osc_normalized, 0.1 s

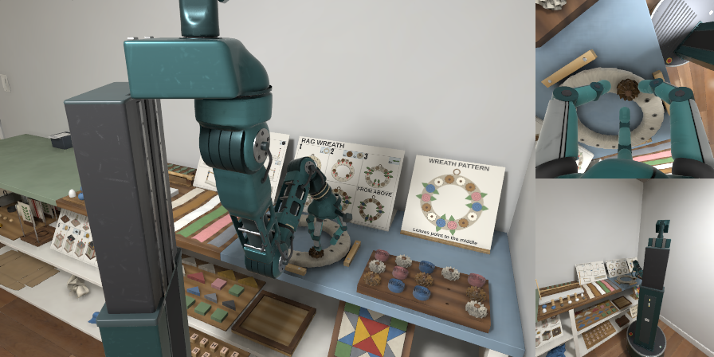R 310 307 948, 0 1 -100, -100 -4 0, 48, tips 0 -32 152, 28 16 152, -29 17 152. Base. Camera 119 -634 1535, 3 93 -38, 100 -3 0

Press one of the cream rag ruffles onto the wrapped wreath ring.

[0.127, -0.092, 0.003, 0.003, -0.003, -0.023, 0.31, 0.000, 0.000, 0.000, 0.000, 0.000, 0.000, 0.000, 0.000, 0.000, 0.000, 0.000, 0.000]
